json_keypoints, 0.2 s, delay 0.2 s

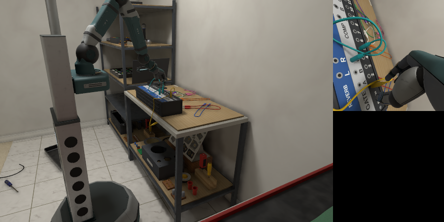R 538 39 983, 21 -23 -95, 91 41 10, 18, tips 15 25 125, 15 71 126, 6 45 77. Base. Camera -190 -1230 1339, 48 80 -35, 86 -51 0
{"arm": {"points": [512.3, 67.1, 1096.8, 520.5, 31.6, 980.9, 555.1, 47.1, 984.8], "thumb": [15.1, 25.1, 124.8], "index": [14.8, 71.2, 125.7], "middle": [6.1, 45.3, 77.1]}, "base": [0.0, 0.0, 0.000]}

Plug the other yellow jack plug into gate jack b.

{"arm": {"points": [469.6, 29.2, 1070.3, 451.4, 35.5, 950.4, 488.7, 34.3, 950.5], "thumb": [15.3, 24.7, 124.9], "index": [15.1, 68.3, 125.6], "middle": [6.1, 44.3, 75.1]}, "base": [-0.1, 0.0, 0.000]}
